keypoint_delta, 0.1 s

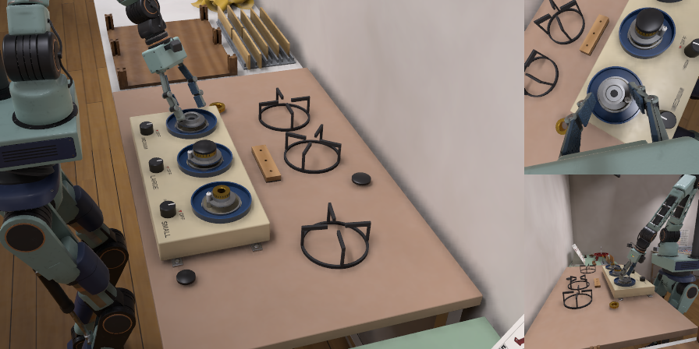R -193 851 1489, 40 88 -27, -55 0 -83, 76. Base. Camera 966, 0 59 81, 100 0 0

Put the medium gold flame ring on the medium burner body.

R509478513482506513513506521 B500500500
